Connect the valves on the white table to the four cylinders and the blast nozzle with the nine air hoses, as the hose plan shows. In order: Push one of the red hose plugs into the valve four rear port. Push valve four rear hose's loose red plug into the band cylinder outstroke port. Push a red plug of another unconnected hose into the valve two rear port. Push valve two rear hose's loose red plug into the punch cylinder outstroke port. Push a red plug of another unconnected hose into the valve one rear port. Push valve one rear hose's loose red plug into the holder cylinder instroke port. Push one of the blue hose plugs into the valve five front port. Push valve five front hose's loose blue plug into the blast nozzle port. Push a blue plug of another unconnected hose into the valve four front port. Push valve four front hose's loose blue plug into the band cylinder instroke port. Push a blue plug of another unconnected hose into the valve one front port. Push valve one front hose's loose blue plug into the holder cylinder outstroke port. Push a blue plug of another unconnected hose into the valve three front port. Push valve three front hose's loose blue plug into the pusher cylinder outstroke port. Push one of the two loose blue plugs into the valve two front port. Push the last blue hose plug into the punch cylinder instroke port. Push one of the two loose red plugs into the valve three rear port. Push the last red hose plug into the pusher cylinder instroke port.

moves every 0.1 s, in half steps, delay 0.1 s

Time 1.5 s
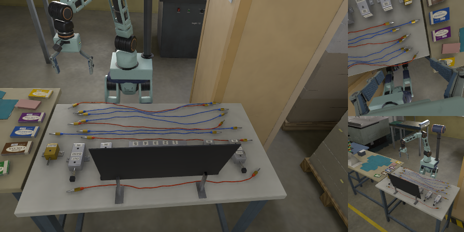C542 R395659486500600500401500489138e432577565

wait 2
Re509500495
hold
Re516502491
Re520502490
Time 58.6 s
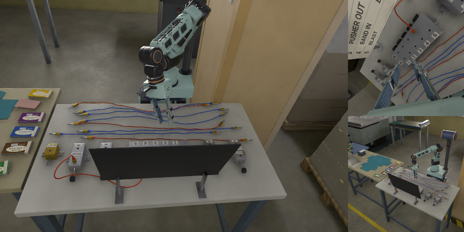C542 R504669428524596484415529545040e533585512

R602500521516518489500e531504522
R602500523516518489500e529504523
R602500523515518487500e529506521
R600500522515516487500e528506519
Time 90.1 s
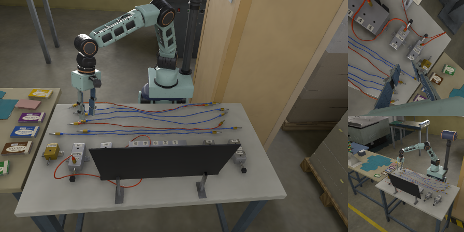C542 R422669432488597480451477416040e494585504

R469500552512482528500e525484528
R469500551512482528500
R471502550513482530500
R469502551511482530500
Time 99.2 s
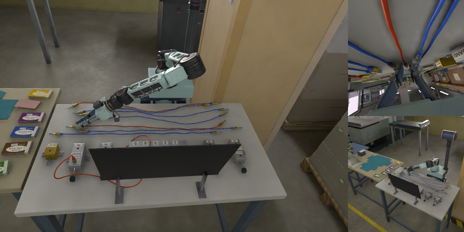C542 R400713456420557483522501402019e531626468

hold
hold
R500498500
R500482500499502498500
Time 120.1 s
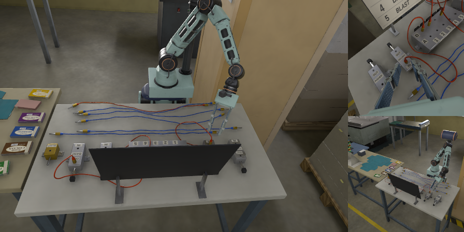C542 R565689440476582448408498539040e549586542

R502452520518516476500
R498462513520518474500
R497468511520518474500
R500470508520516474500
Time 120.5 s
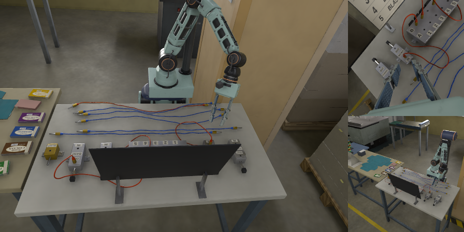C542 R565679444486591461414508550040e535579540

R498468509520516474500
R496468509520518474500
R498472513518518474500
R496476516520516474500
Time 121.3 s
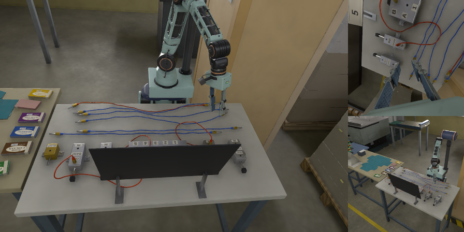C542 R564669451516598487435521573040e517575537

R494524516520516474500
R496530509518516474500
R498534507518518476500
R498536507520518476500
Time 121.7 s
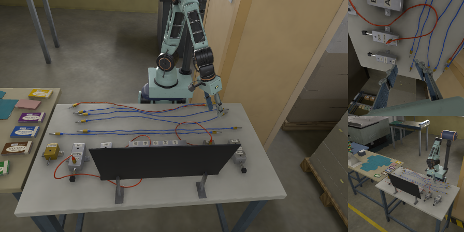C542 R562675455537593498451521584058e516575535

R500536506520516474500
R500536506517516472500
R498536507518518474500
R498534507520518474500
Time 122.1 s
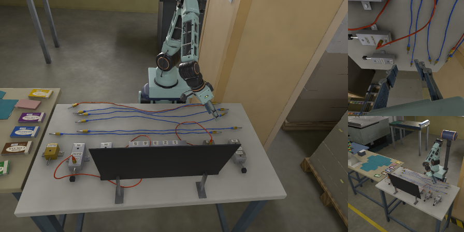C542 R562683457555584505466517593058e522577529

R500534506520516474500
R499536504518516474500e535528442
R497540505518516474500
R499544504516516477500
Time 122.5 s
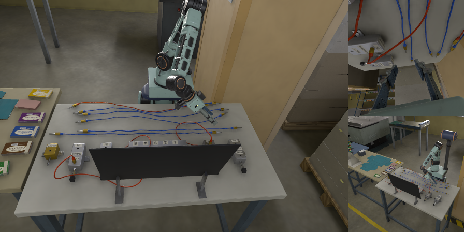C542 R562691458571570507481509598058e529582518

R499546502515514481500
R498540501510510485500
R500530500507506490500
hold
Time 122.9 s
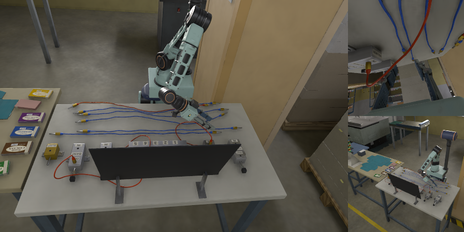C542 R561700458581559506491501600058e533590503

R500504500
hold
hold
R502506501500500500464
R507514502
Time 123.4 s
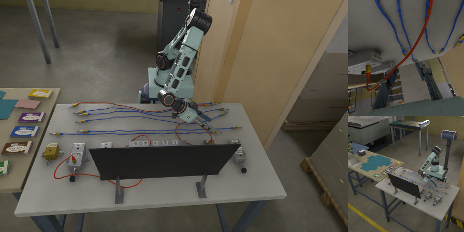C542 R562701458581558507492500600058e534592500

R509522502500498500500
R509524502
R509526502
R507528502e517522481
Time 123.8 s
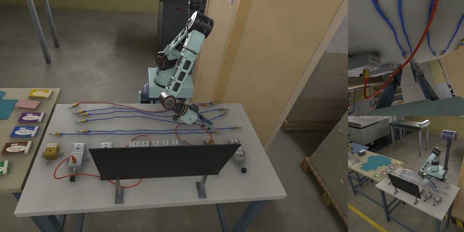C542 R563704459581558508491500600028e536594498

R504528501500498500500
R502526499
R500522500
R500516500
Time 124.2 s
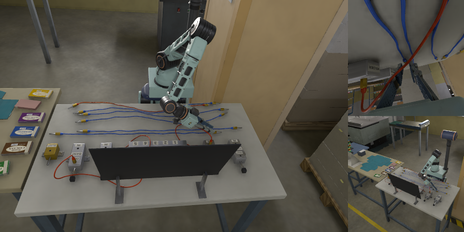C542 R564711459581558509489500599022e539599493

R500512500
R500510500
hold
hold
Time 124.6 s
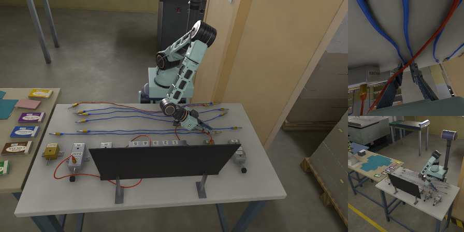C542 R564714459581558508490500599022e539601491

R500502500500500500478
hold
hold
R499502498
hold
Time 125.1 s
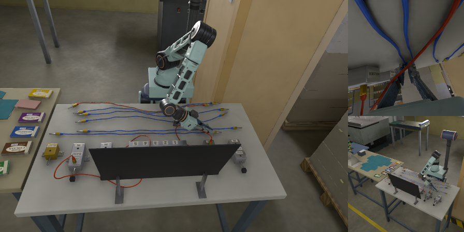C542 R564714459582557509490500599011e539601491

hold
R499498498
R499482498497500503500
R498462499496496507500
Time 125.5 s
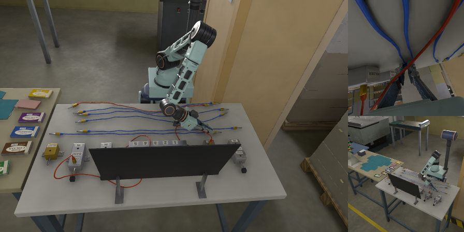C542 R564714459581557508490500599010e539601491

R489440497491492513500
R479426491488490518500e478442577
R467418487485488521500e470442585
R458418485482486526500e461446584
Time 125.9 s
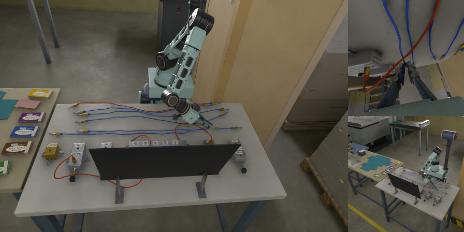C542 R562702458575565508485505599010e536591504

R453418480481484528500e454454580
R453418480482484526500e453464569
R453418480482484526500
R455420482483484528500
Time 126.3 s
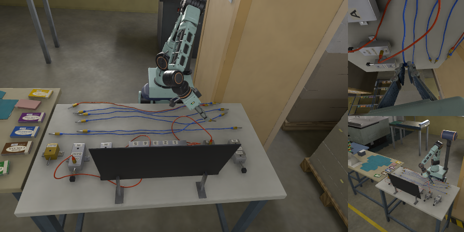C542 R552684454560580506472514595010e526580521

R455420480481484528500
R452420478481484528500
R446434478483484528500
R438450474483484528500
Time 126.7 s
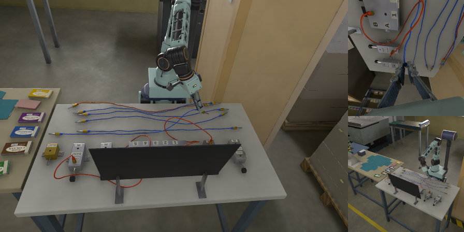C542 R541666449542591500457520588010e514575533

R426472467481484528500
R417490463480484526500
R411498459481484528500
R410500461481486528500
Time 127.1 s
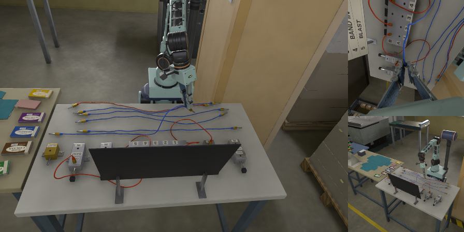C542 R526659443523597491443521579010e509575536

R412502461481486528500
R410500461481484528500
R411500459481484528500
R411500459481486528500
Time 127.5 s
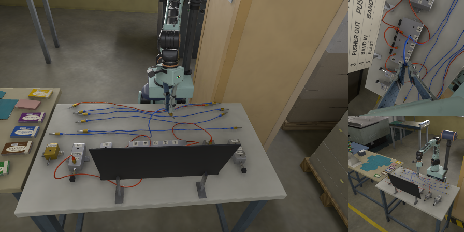C542 R506659434504598479430518569010e508575535

R412502461481486528500
R412506461479484529500
R421520464479484529500e504500499
R435542471481486528500e515502494
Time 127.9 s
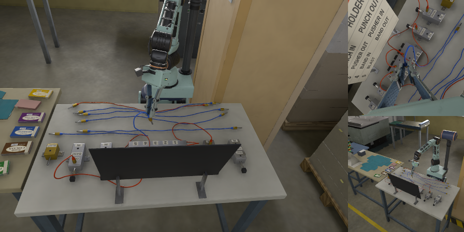C542 R486659426487593465419511558010e507575535

R460570478484488523500
R477590486487490518500
R490592494489492513500
R498584499493494510500
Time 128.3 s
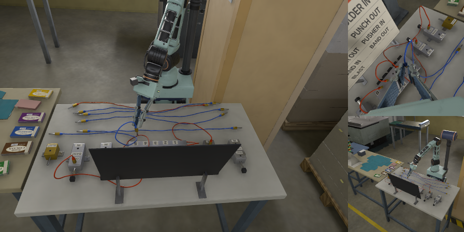C542 R476672421476585453413502549010e513576531

R501566502
R501548502499500502500
R501526502499500502500
hold
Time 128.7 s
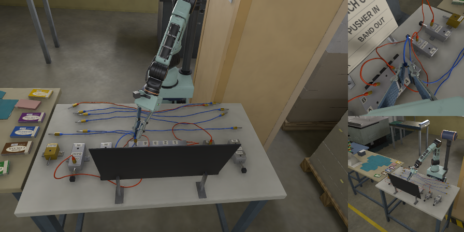C542 R475687421472582449412499547010e519578523

hold
hold
hold
R500504500501500502500
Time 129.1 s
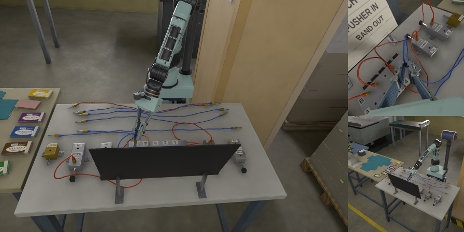C542 R475688421472581449412499547010e520579523

R499508498503498503500
R499510498503498503500
R499510498503500503500
R499510498
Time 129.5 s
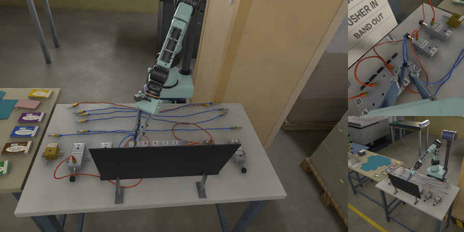C542 R475690421471581450411496546010e521579521

R499512498
R500512500
R501512502
R500516500
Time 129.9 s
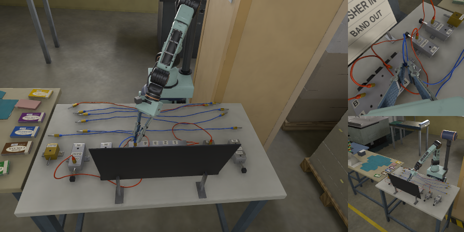C542 R475692421470582451411495546010e523580519

R500522500
R500524500
R502528501
R501532502
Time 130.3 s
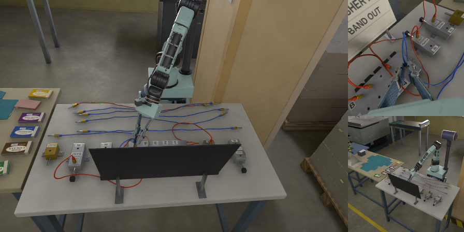C542 R475696420470581449411495546010e523581516

R501534502
R501538502
R502540501
hold
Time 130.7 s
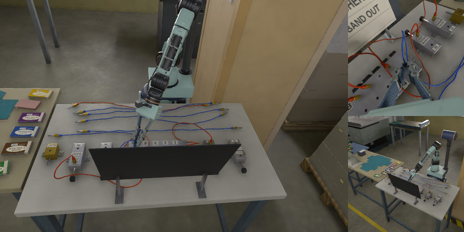C542 R475698421469580448411496546010e523582514

hold
R500516500
R500508500
R500502500
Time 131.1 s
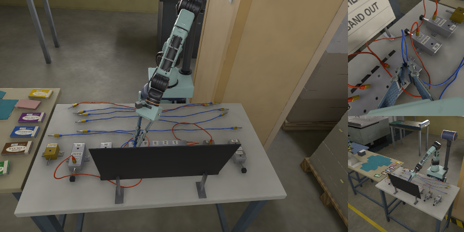C542 R475699421469580449411496546010e523582514

R500498500
R500496500
hold
hold
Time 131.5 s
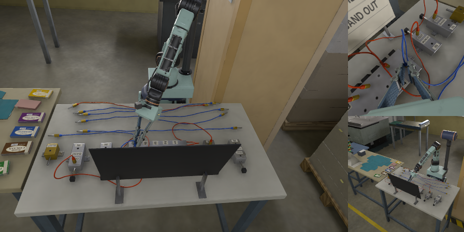C542 R475699420470582451411495546010e523582514

R501496502498500501513
hold
hold
hold
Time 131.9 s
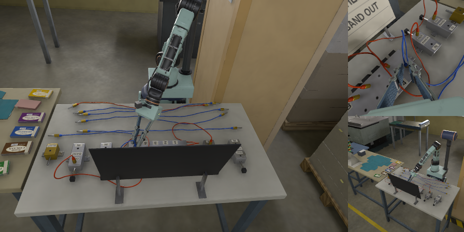C542 R475698421470581450411495546023e523582515

hold
hold
R504492505
R508478514
R513458523502498499516
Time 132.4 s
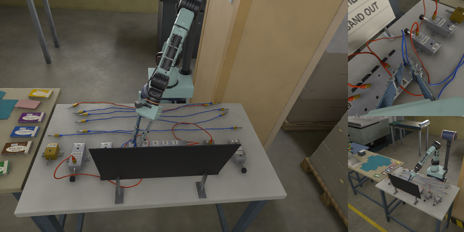C542 R476698421470581450411495546024e523581516

R515442531505496503500
R505436532510492506500e478478569
R490436524515484510500
R473442514521478515500
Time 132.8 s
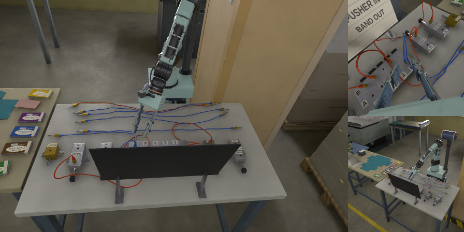C542 R478686427470582452410492542040e521577529

R467450507523476516500
R466454505523476516500
R464458506523476516500
R458466506523476516500
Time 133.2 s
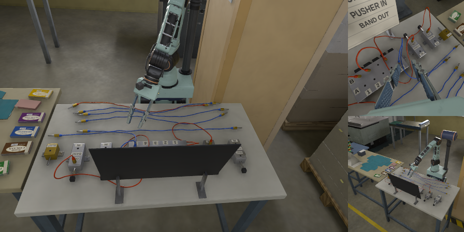C542 R472675429469586461406477524040e512575534

R450478506523476516500
R443490506523478516500
R440496507523478516500
R436500508523476516500
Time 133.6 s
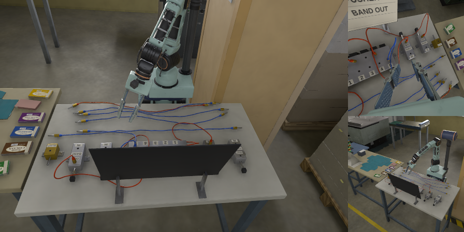C542 R461669431465589470407463501040e514576529

R434502508523474516500
R434500508521476517500
R434500508521476517500
R434500510523476514500
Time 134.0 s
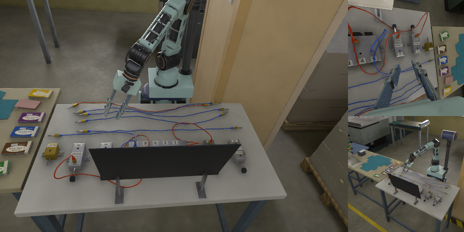C542 R449669433460589479413456480040e515578521

R434500508523476516500
R434500508523476516500
R436500508521476517500
R432500509521476517500
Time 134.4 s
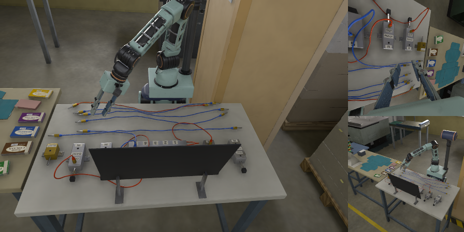C542 R434669435453587486424452457040e514581513

R434500508521476517500
R434500508523476516500
R434498508523476516500
R434500508521476517500
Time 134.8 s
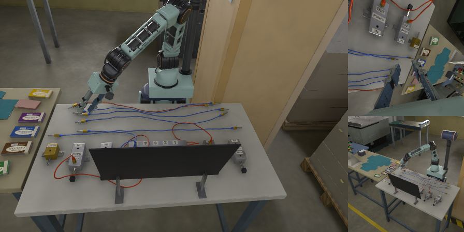C542 R418669437444583492441454433040e511583506

R436500508521476515500e490514472
R438504507523476516518e491516469
R444516508523476516500
R454530507521476517500
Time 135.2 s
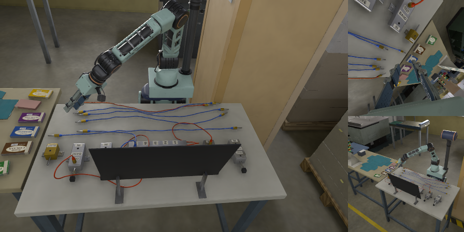C542 R404670439436577496460462416041e508586500

R462542507521476517500
R470552502521476517500
R472558504523478516500
R474558503523478514500
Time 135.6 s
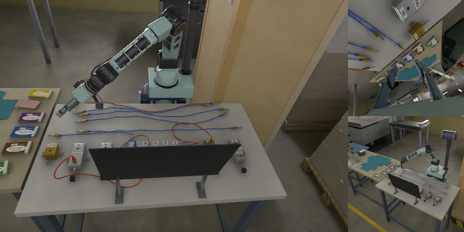C542 R395678440428570496481474405058e507591493

R476558503521476515500
R478560504521476515500
R485558500521478515500
R492552500518482512500
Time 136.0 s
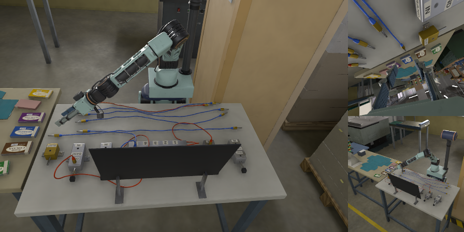C542 R389691441422562494500490401058e510601481

R496540501513488509500
R498526501508492506500
hold
R500502500
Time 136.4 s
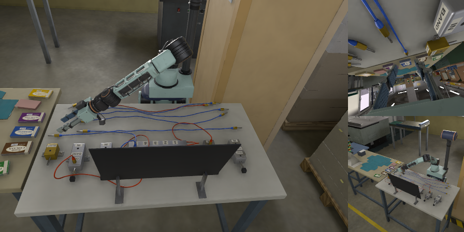C542 R388700441419557492511501401058e515613472

hold
hold
R495508497500498500464
R490518494
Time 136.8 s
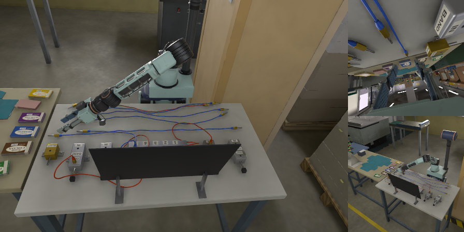C542 R388701441418557492511501401058e515613472

R485526492500496500500
R485530490
R488534493499498502500
R495534495
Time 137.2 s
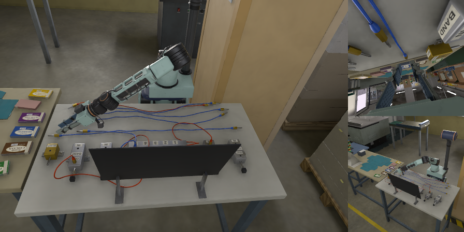C542 R385706440419557490513501401024e513618469

R499528498
R500522500
R500516500
R500510500
